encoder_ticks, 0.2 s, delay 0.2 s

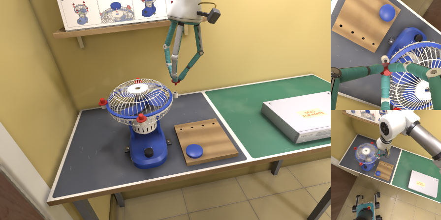R joints 82 56 -83 89 -90 80 146, 571 -243 225, 8 16 -98, 41 90 18, 9, tips 0 -11 199, 10 5 199, -9 5 199. Torso joints 419. Base. Camera 182 63 454, 69 -45 -57, -59 -80 -8
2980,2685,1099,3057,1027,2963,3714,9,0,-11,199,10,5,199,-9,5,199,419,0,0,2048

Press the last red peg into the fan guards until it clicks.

2980,2677,1090,3053,1028,2956,3739,0,0,0,195,-4,-4,193,4,-2,194,419,0,0,2048
